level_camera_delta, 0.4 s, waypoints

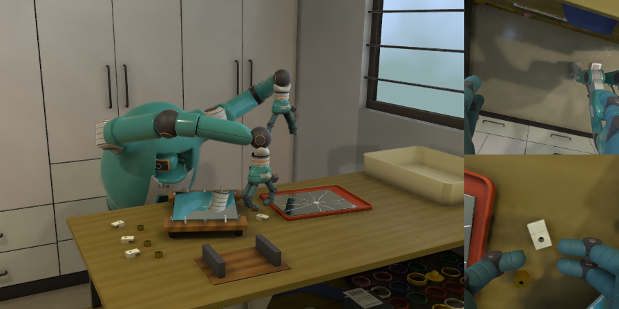R 91 601 1591, 1 100 -2, -77 0 -64, 31, tips 0 -24 129, 12 24 130, -12 23 131. L 203 469 2120, 0 100 1, -79 0 -61, 126, tips 0 75 145, 12 -74 147, -12 -74 147. Base. Camera 640, 0 26 97, 100 0 0

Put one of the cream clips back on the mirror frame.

R501537501500508500499t500500500i500500500m500500500 L500500500 B500500500
